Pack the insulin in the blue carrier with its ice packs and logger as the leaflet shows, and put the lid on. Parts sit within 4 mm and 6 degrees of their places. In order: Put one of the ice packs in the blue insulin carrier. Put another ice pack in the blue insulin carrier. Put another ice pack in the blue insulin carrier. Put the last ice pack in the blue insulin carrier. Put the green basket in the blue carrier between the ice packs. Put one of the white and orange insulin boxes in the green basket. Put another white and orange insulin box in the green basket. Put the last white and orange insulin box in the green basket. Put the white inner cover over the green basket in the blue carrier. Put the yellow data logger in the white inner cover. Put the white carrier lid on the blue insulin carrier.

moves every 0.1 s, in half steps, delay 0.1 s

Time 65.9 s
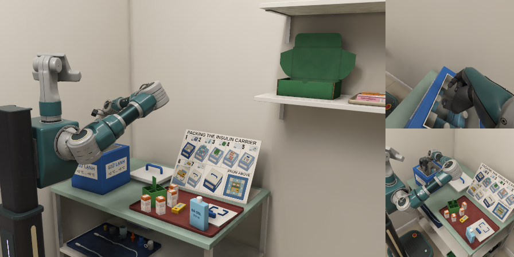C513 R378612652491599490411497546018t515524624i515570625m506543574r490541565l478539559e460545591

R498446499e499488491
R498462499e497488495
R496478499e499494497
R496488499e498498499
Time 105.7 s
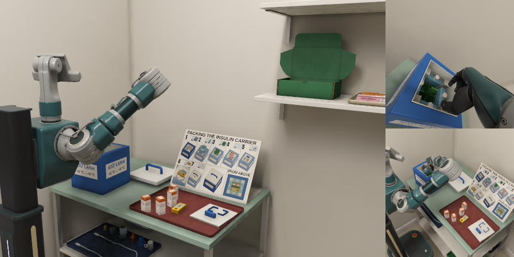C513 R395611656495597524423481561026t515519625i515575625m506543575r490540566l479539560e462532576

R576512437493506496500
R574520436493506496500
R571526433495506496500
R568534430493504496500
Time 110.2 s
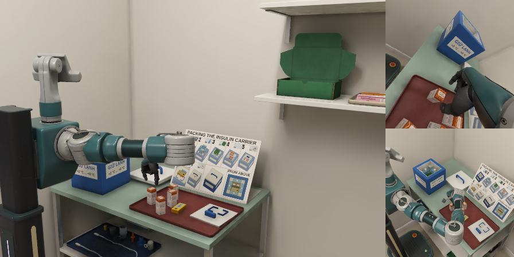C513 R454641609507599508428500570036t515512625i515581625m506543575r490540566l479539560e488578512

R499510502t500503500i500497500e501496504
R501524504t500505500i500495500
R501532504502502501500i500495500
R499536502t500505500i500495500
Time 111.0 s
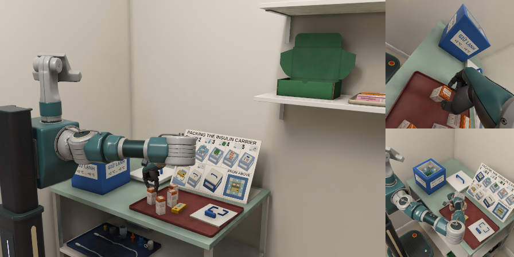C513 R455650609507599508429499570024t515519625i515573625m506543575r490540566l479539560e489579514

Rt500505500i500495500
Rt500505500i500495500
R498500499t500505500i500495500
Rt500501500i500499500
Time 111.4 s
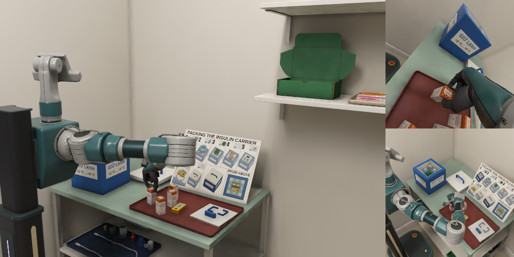C513 R455650609507599508429499570016t515524625i515568626m506543575r490540566l479539560e489579515

Rt500505499i500495499m500500499r500500499l500500499
Rt500507498i501492498m500500497r500500497l500500497
R496498501
R495486503t500508498i501491498m500500497r500500497l501500497
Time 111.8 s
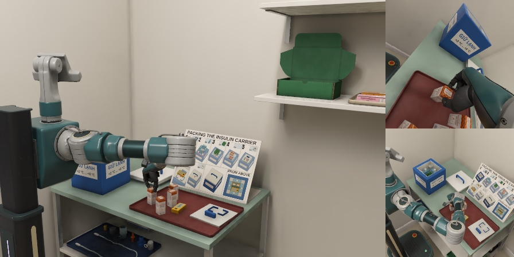C513 R455651609507599508429499570014t515526625i515567626m506543573r490540564l479539558e489580515

R489470507500504500500m500500497r500500497l501500498
R478450516500510500500m500500497l500500498
R466436525501514498500m500500497r500500497l500500498
R454424537500522500500
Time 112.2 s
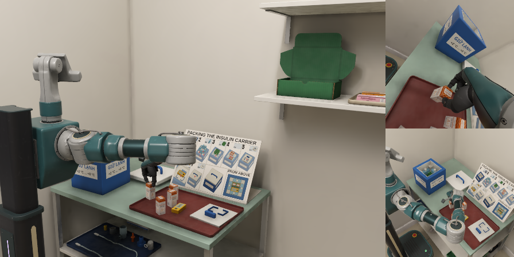C513 R452643612507599508432499573014t515526624i515566626m506543569r491540561l479540555e489578515

R445420545500528500500m500500497r500501498l500501498
R439418549500530500500e503444560
R437418551500530500500e497434571
R436418552500532500500m500501498r499501499l500501499e489428578
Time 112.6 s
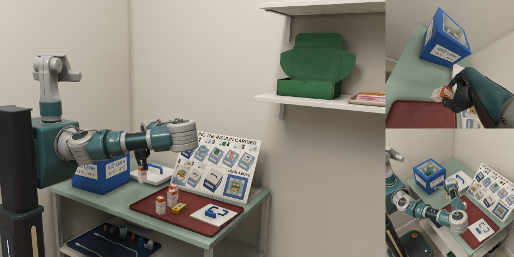C513 R442627621509599506447499585014t515526624i515566626m507543566r491541559l479540553e490570525

R434420552500532500500e481426582
R434420552500532500500e470422583
R434422552500534500500
R434424554502534501500
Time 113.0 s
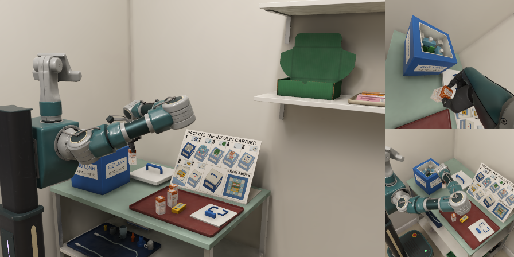C513 R430612631510599504465500594015t515526624i515566626m507544564r490541558l478541552e486553543

R431426555502534501500
R428436558500534500500e430426582
R425448559500536500500e419430585
R422470563501538498500e411442588
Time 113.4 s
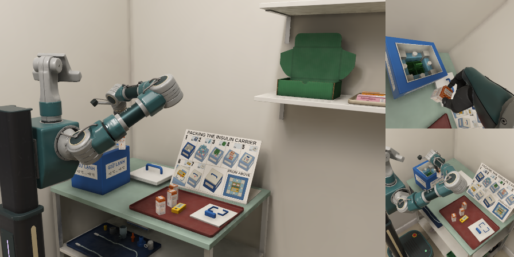C513 R415596644511599501492500600015t515526624i515566626m507544564r490541558l478541552e474537560

R421488564503540499500e404456592
R421498564502540501500e396468590
R422502563500540500500e394478583
R426508557500536500500e396490577
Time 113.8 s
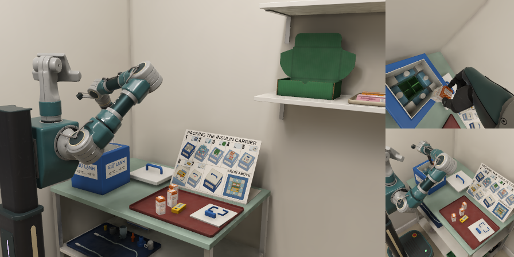C513 R399594658511599498521500598015t515526624i515566626m507544564r490541558l478541552e454527579

R434512554503532499500
R446518543503526499500e432520559
R458520532500520500500e456534555
R474518521500514500500e476534540
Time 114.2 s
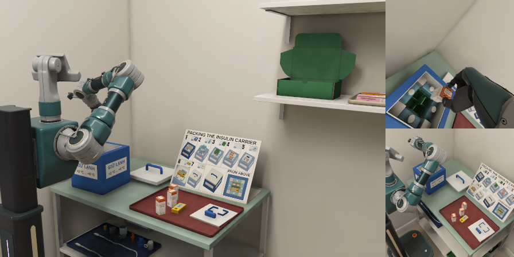C513 R386597668511599496542500591015t515526624i515566626m507544564r490541558l478541552e435527594

R483512513502510501500e487526527
R487508506e496522520
R492504504500502500500e501518515
Re501512509
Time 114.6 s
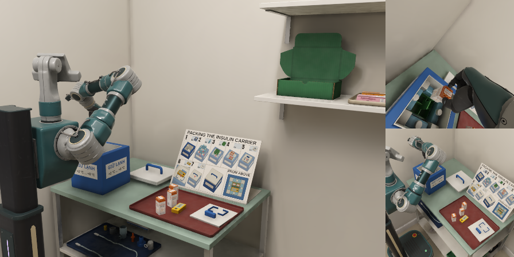C513 R383599671510599495547499588015t515526624i515566626m507544564r490541558l478541552e431533601

hold
hold
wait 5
R501500496
hold
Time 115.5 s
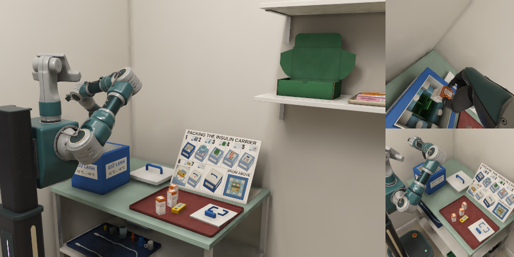C513 R383600671510599495547500588015t515526624i515566626m507544564r490541558l478541552e432534602

hold
hold
R496516499e508522513
R498536499e515542524
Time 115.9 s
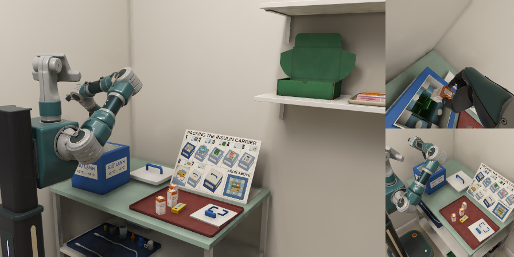C513 R383600671510599495547500588015t515526624i515566626m507544564r490541558l478541552e432534601

R498556499500502500500e521562532
R501562498e525572534
R499568497e525582534
R499568497e521586530
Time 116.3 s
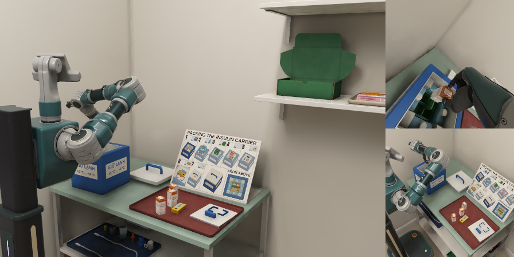C513 R383610671510599495548500588015t515526624i515566626m507544564r490541558l478541552e436546607

R496566499e518590527
R499564497e516588522
R499558497e514578515
R501548496e511568510
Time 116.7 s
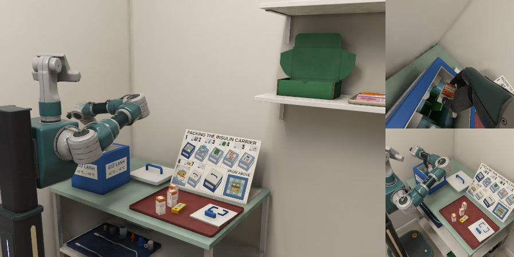C513 R383621671510599495548500588014t515526624i515566626m507544564r490541558l478541552e440563613

R501538496e508556507
R503532497e505542504
R503528499e504532501
R503528497e504532501
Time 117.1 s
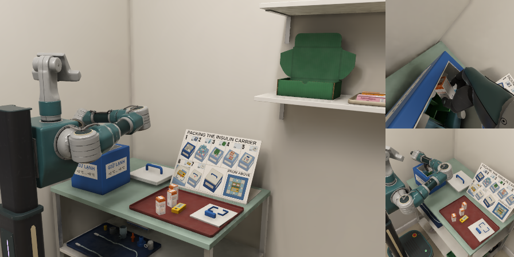C513 R383631671510599495548499588015t516526624i515566626m507544564r490541558l478541552e441575615

R501518498
hold
hold
R501504498
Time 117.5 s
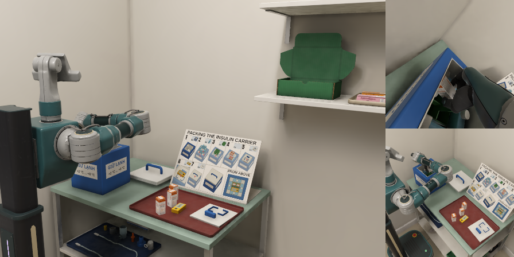C513 R383634671510599495548499588014t516526624i515566625m507544564r490541558l478541552e441579615

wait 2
R499492497500500500500
R499480497
R499462497
R499448497
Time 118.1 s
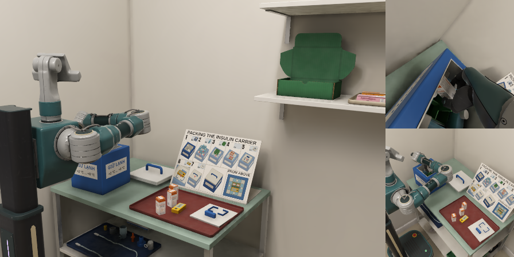C513 R383632671510599495548499588015t516526624i515566626m507544564r490541558l478541552e441578615

R499440497
R501438498e502466494
R500440500e496448492
R498446499e497446491
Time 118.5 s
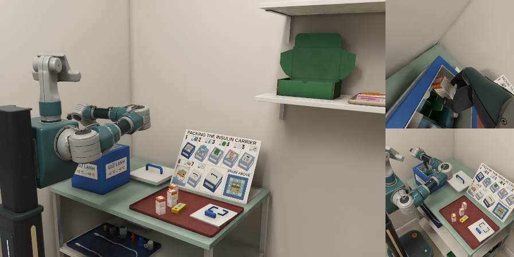C513 R383621671510599496548499588015t515526624i515566626m507544564r490541558l478541552e441572614

R499458497e496460492
R499472497e497476495
R500484500e499490497
R498488499
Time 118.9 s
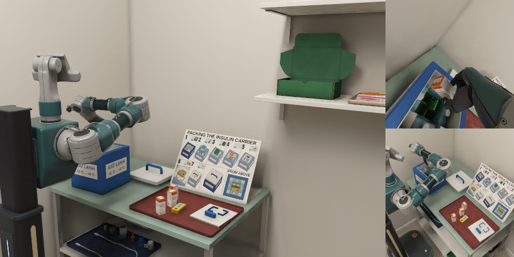C513 R383612671510599495548499588015t515526624i515566626m507544564r490541558l478541552e441563612

hold
hold
hold
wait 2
R501484498e500480494
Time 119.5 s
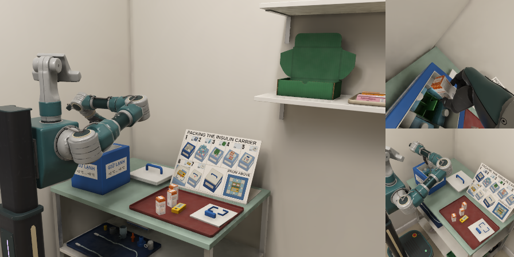C513 R383611671510599495548499588015t515526624i515566626m507544564r490541558l478541552e441562612

R503470497500498500500e503460486
R518462489501490498500e520460477
R534466480499480496500
R554478472498472493500
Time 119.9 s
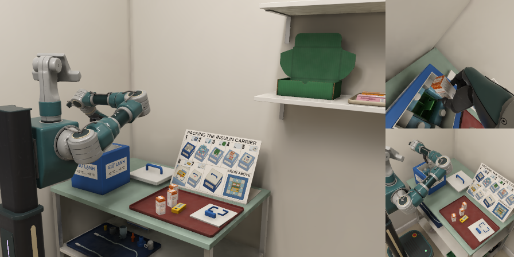C513 R384607671510599496547499588015t515526624i515566626m507544564r490541558l478541552e442556610

R569492464498466493500
R574502462499462491500
R577502460501460492500
R574504462501460492500
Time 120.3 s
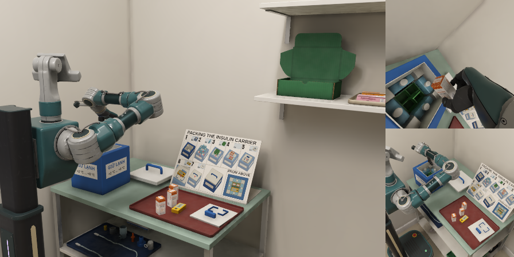C513 R396604665516599498527498596015t515526624i515566626m507544564r490541558l478541552e458556600

R574504462501462492500
R572508461501462490500
R572510461501462490500
R572520463503462492500
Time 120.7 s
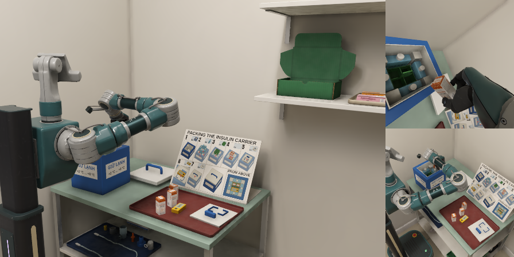C513 R415605656523597505495496600015t515526624i515566626m507544564r490541558l478541552e475561583

R569534464503464492500
R556566470503470492500
R541592478502478494500
R528608484501484496500
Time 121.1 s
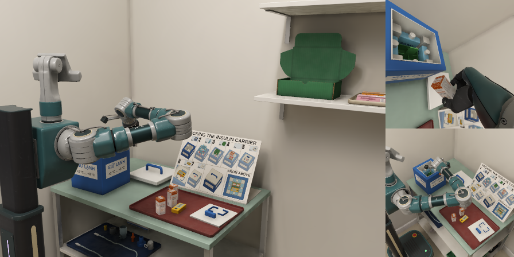C513 R429612649526596513470495595015t515526624i515566626m507544564r490541558l478541552e486571565

R523610487503486499500e516558457
R522608486503488499500
R519602487503490499500
R516594489501492498500
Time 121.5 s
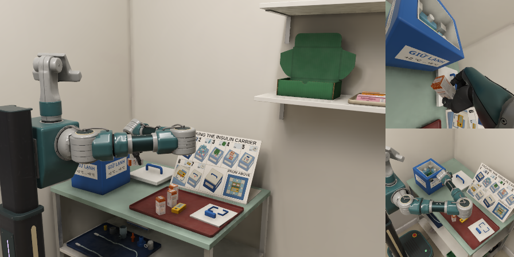C513 R435632647526595517461494592015t515526624i515566626m507544564r490541558l478541552e490584556

R513584492501492498500
R511570493501494498500
R509556492501494498500
R506538496503496499500e501510490
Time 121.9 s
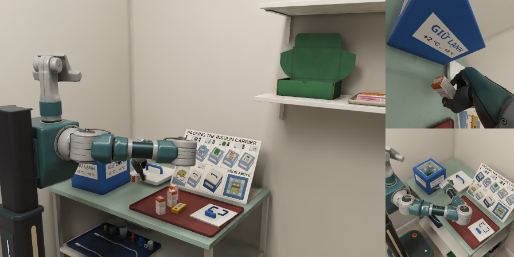C513 R438651645526595519455494589015t515526624i515566626m507544564r490541558l478541552e490593552

R503526497e499506496
R501516498500498500500e499506497
R499510497500498500500
R498504499
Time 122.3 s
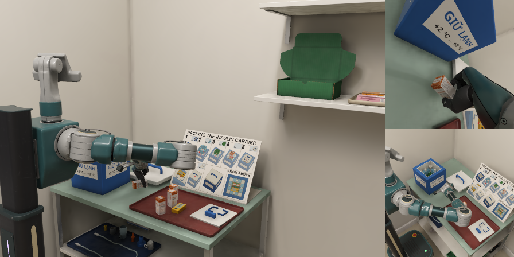C513 R440659644526594520453494588015t515526624i515566626m507544564r490541558l478541552e490595551

hold
hold
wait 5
R496498501
hold
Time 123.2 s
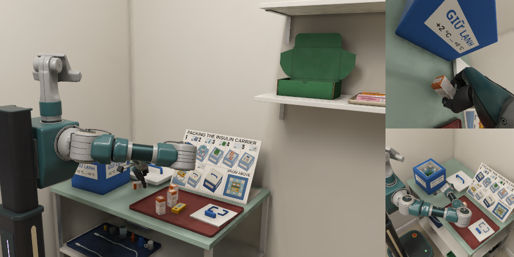C513 R440660644526594521452494588015t515526624i515566626m507544564r490541558l478541552e490596551

hold
hold
R498508499
R498518499
R498522499
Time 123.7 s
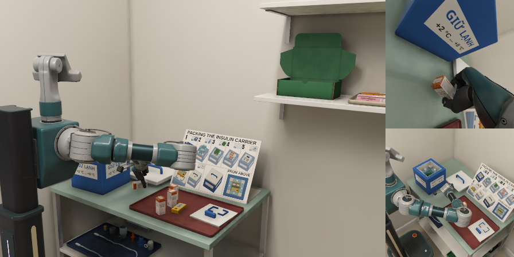C513 R440660644526594521452494588015t515526624i515566626m507544564r490541558l478541552e490596551

R496520499
R496516499
R496512499
R498508499
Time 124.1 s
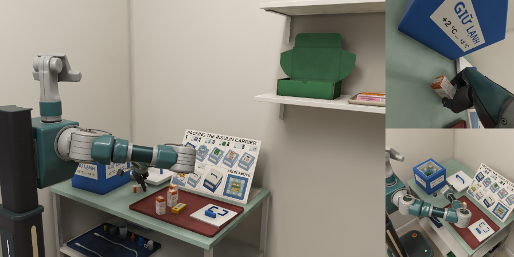C513 R440665644526594521452494588015t515526624i515566626m507544564r490541558l478541552e489599551

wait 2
Rt500504500i501495499
Rt500499500i500499500
Ri500501500
Rt500499500i500502500
Rt500498500i500502500
Rt500497500i500503500
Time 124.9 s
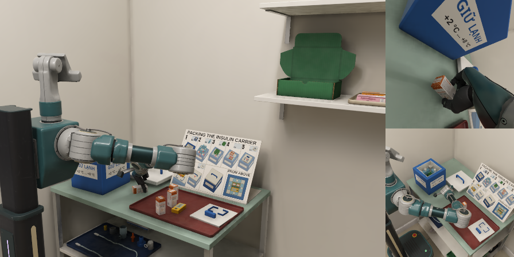C513 R440666644526594521452494588017t515524624i515568626m507544564r490541558l478541552e489600551

Rt500491500i500508500m500499504r500500502l500499502
Rt500491500i500507500m500500506r500498503l500498503
Rt501491500m500499507r500499506l500499502
Rm500500506l501498503
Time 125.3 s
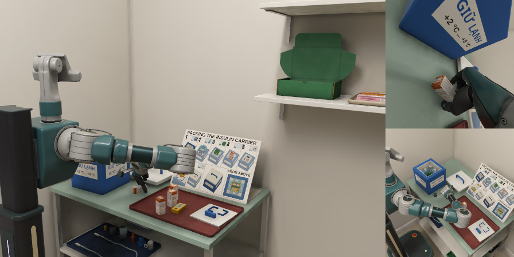C513 R440666644526594521452494588028t514517624i515576626m507544569r490540560l478540555e489599551

Rl501499503
Rr500500502l501499503
R498498499r500500502
R498496499t501500500m500500501l500500502
R492494497502500494500t501501500
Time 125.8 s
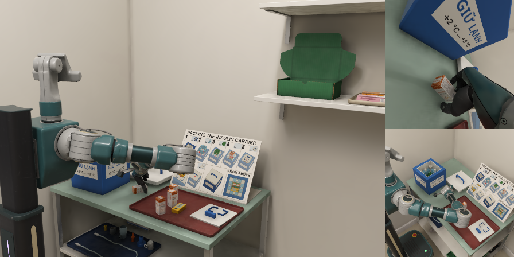C513 R440666644526594521452494588031t515514624i515576626m507544574r490540565l479538558e489599551

R484494492504502487500t500504500
R473496487507504479500
R467500485510506472500
R463502484509506467500t500502500
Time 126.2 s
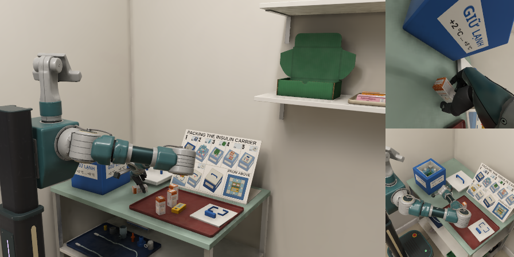C513 R438665643534591523453495588029t515516624i515576626m507544574r490540566l479539559e489602553

R463502484509506467500
R468502487510506472500e479528544
R476502490507504479500
R485502493504502487500
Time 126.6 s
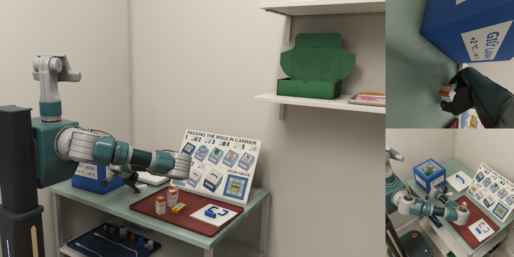C513 R432665640553580527456499590027t515518624i515576626m507544574r490540566l479539559e485609561

hold
hold
hold
hold
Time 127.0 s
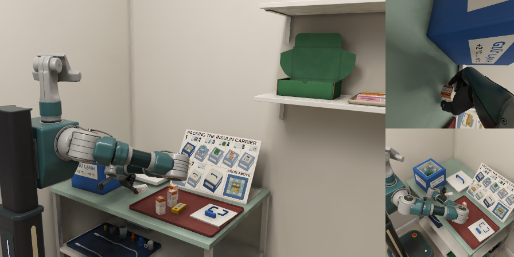C513 R430665639558576528457500590027t515518624i515576626m507544574r490540566l479539559e483610564

hold
Rt500505500i500494500
hold
Ri500493500
Rt499504500i500493500
Rt499504500i500493500
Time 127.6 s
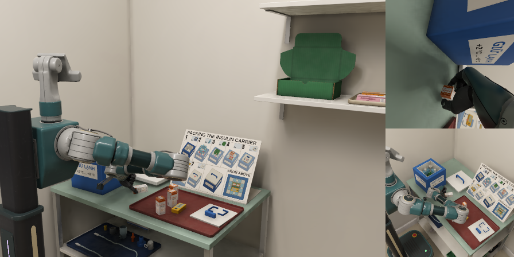C513 R430665639558577528457500590020t516522624i515571626m507544574r490540566l479539559e483610564

Rt499504500i500493500
Rt500501500i500496499
Rt501506499i501493498m500500499r500500499l500501499
Rt502511497i502489496m500500497r500500497l501500497
